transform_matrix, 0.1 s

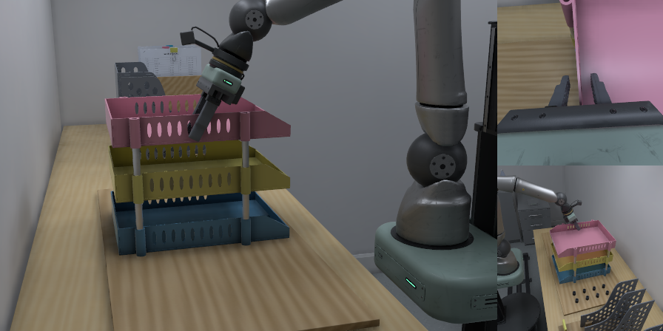R 527 -1 237, 48 1 -88, 4 -100 0, 34. Camera 683 1134 468, -21 -94 -25, -97 22 -1
matrix: 0.876 0.035 0.481 0.527 0.032 -0.999 0.014 -0.001 0.482 0.003 -0.876 0.237; gripper: 0.034

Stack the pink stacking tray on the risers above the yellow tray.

matrix: 0.876 0.036 0.482 0.525 0.034 -0.999 0.013 -0.002 0.482 0.004 -0.876 0.241
